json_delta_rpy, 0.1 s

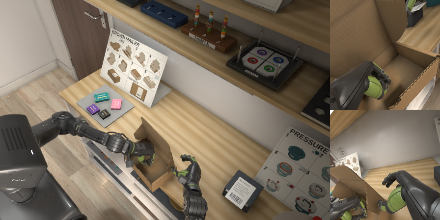R 493 -146 934, 7 87 -50, 100 -3 8, 45, tips 14 18 124, 24 78 125, 6 78 125, -10 40 66, -22 39 60. L 456 -3 816, 4 -13 -99, -93 36 -9, 0, tips 14 -40 121, 24 -48 125, 4 -46 122, -10 -42 61, -21 -40 55. Base. Camera 73 -474 1876, 47 46 -75, 70 -72 0

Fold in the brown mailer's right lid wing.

{"right": {"position": {"x": -0.7, "y": 8.8, "z": 0.5}, "rotation": {"roll": 0.0, "pitch": -0.1, "yaw": -0.3}, "grip": 0.51, "thumb": {"thumb_x": 0.4, "thumb_y": 1.0, "thumb_z": -0.3}}}
